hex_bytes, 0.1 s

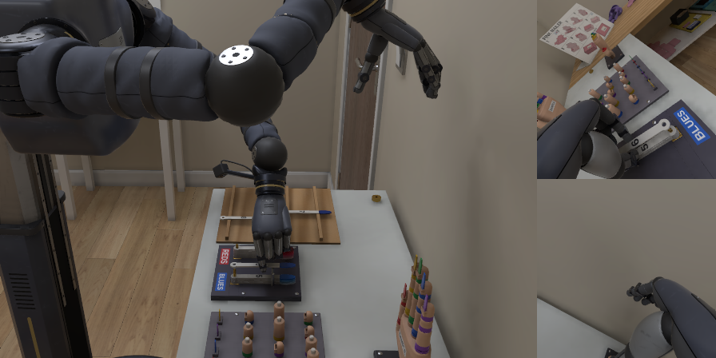R 213 274 890, 0 100 0, 100 0 -6, 96, tips 15 -12 123, 21 106 124, 4 106 125, -13 107 122, -28 104 102. L -6 646 901, 3 100 -9, 1 9 100, 3, tips 15 -34 124, 16 -58 125, 6 -44 71, -10 -41 64, -21 -39 58. Camera 699, 0 45 89, 100 0 0

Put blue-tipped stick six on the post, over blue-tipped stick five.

8008008008008008000008008008008008008008008008008008008008008008007FF7FF8118017E67E6FFF800800800800800800800800800800800800800800800
